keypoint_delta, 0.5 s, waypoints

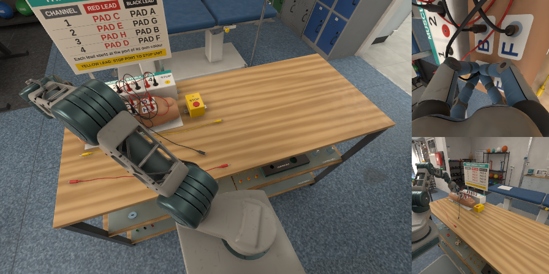R -464 589 532, -15 85 50, -49 37 -79, 7, tips 0 -16 156, 10 0 155, 0 10 155, -15 0 158. Base. Head -18 56. Camera 1525, 0 83 56, 100 0 0

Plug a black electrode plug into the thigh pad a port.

R500500501515488525486510478t500488501i518500503m500517503r488500500 B500500500 E501500
